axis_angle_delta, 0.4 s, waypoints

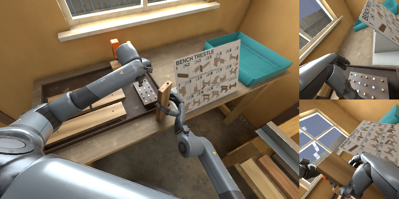R 489 64 1005, 38 93 2, 93 -38 1, 63, tips 18 7 124, 27 87 125, 6 87 124, -16 87 121. L 610 193 999, 0 0 -100, -99 10 0, 91, tips 17 10 123, 29 -103 125, 6 -93 124, -17 -96 122. Base. Camera 120 21 1499, 57 17 -80, 29 -96 0

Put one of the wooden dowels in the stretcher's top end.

right position: 0.0 -0.1 -0.6; rotation: -0.22 0.97 0.02 0.9; gripper: 4.8; thumb: 0.5 4.9 -1.3; index: -0.2 -2.7 -0.4; middle: 0.0 -1.7 -0.3; ring: 0.1 -0.7 0.0
left position: 0.1 0.0 0.0; gripper: 6.9; thumb: 0.0 0.3 -0.1; index: 0.0 -0.2 0.0; middle: 0.0 4.9 -4.7; ring: 0.4 5.7 -5.1
